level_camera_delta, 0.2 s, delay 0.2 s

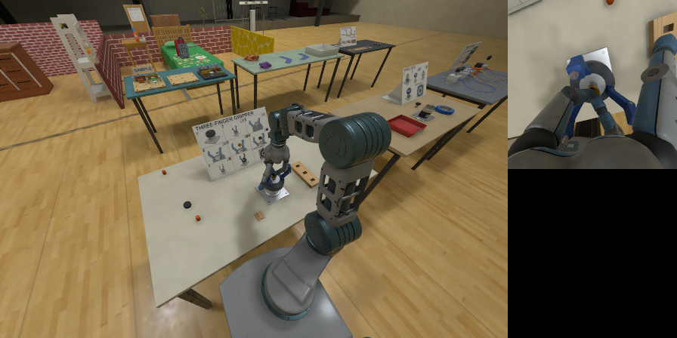R 94 568 525, 0 100 1, 84 0 -54, 0, tips 0 -6 158, 121 0 141, 0 9 158, -120 0 141. Base. Head -24 47. Camera 721, 0 73 69, 100 0 0

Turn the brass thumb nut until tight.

R500499500500479500500t500502499i500500499m500497499r500500499
